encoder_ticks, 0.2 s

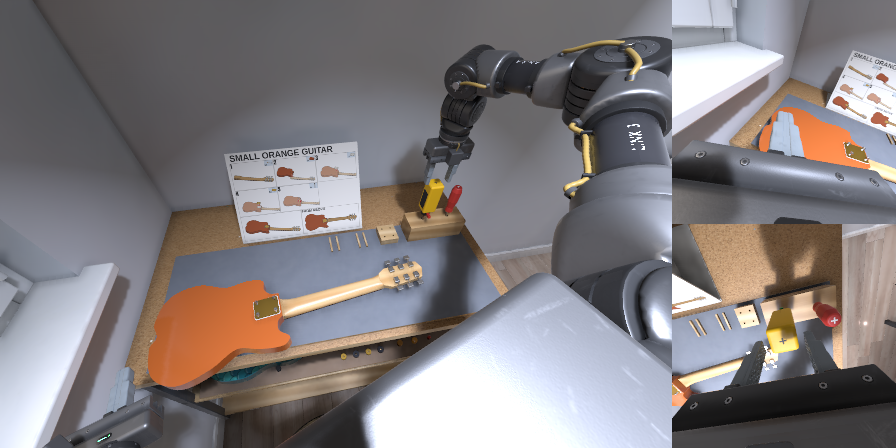R joints 108 60 -124 74 -75 13 -59, 506 -590 254, 0 0 -100, -33 -95 0, 54. L joints -32 3 -13 142 14 -33 -10, 393 226 221, 97 -2 -26, -3 -100 0, 0. Torso joints 853. Base. Camera 118 -39 747, 58 -32 -75, -49 -87 0
3280,2735,636,2885,1192,2201,1379,54,1682,2081,1899,3661,2211,1668,1938,0,853,0,0,2048

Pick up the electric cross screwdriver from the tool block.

3223,2730,641,2873,1244,2192,1387,54,1682,2080,1899,3661,2211,1668,1937,0,853,0,0,2048
